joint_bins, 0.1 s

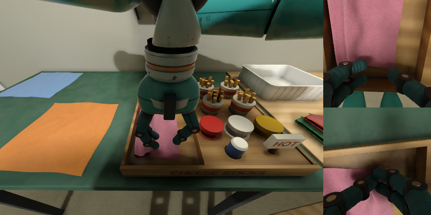R joints 74 14 -57 52 -119 89 -39, 543 -22 34, 1 -4 -100, -5 -100 4, 0, tips 0 -8 145, 12 3 147, -12 4 147. L joints 81 29 -81 108 -105 83 5, 334 -9 68, 0 1 -100, -1 -100 -1, 28, tips 0 23 145, 12 -22 146, -12 -22 146. Torso joints 487. Base. Head 0 40. Camera 193 0 273, 76 0 -64, 0 -100 0

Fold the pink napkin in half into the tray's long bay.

128 128 128 128 128 128 128 0 128 128 128 128 128 128 128 128 128 128 128 128 128 128 128 128 57 128 128 128 128 128 128 128 128 128 128 128 128 128 128 128
